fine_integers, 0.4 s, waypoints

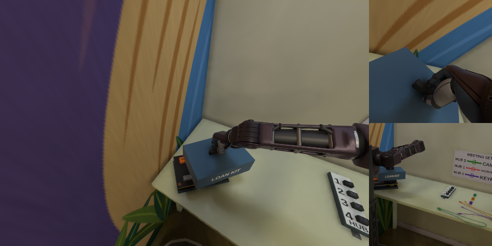R 479 -20 971, 0 -1 -100, 82 58 -1, 10, tips 12 25 104, 19 48 106, 4 48 105, -9 35 47, -18 36 43. Base. Camera 133 21 1392, 73 21 -65, 28 -96 0
47904,-2001,97094,14472,27867,-124,1014,1226,2544,10415,1950,4812,10562,436,4825,10541,-854,3499,4729,-1838,3558,4274,0,0,0

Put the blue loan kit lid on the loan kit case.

46961,3874,95450,16034,27088,-32,0,1384,4155,9841,1803,3935,10242,427,4069,10200,-864,3514,4725,-1807,3560,4257,10,-1,0
